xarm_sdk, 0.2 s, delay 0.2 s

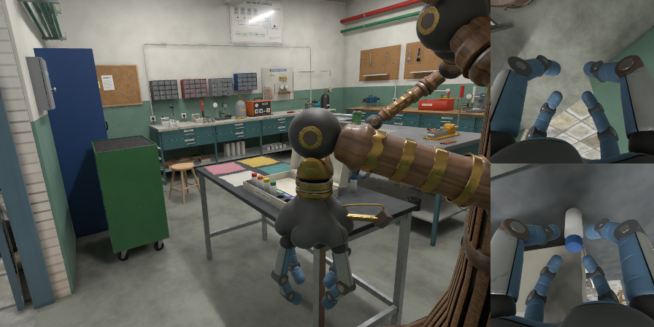R 457 -502 106, 22 26 -94, -12 96 24, 57, tips 0 -38 179, 39 0 179, 0 39 179, -39 0 179. L 231 623 230, 0 0 -100, -90 44 0, 56, tips 0 37 179, 38 0 179, 0 -38 179, -38 0 179. Base. Camera 52 1057 590, 57 -78 -26, -82 -58 -5
right.set_servo_cartesian([456.8, -502.4, 105.6, 165.4, 14.0, -176.7])
right.set_gripper_position(250)
right.move_thumb(0.0, -38.4, 178.9)
right.move_index(39.0, 0.0, 178.9)
right.move_middle(-0.3, 38.6, 178.5)
right.move_ring(-38.5, 0.1, 178.8)
left.set_servo_cartesian([231.0, 622.6, 229.6, 179.9, 0.1, -115.8])
left.set_gripper_position(243)
left.move_thumb(0.0, 37.5, 178.8)
left.move_index(37.8, 0.2, 179.1)
left.move_middle(0.2, -37.9, 178.6)
left.move_ring(-37.8, -0.4, 179.1)
base.move(0.0, 0.0, 0.0)

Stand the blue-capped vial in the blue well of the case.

right.set_servo_cartesian([458.0, -500.9, 94.8, 165.5, 14.0, -176.7])
right.set_gripper_position(252)
right.move_index(39.4, 0.0, 178.7)
right.move_middle(-0.3, 39.0, 178.7)
right.move_ring(-39.0, 0.0, 178.9)
left.set_servo_cartesian([231.0, 622.6, 229.6, 180.0, 0.1, -115.8])
left.move_thumb(0.0, 38.1, 178.7)
left.move_index(38.6, 0.2, 179.1)
left.move_middle(0.2, -37.2, 178.5)
left.move_ring(-38.4, -0.4, 179.1)
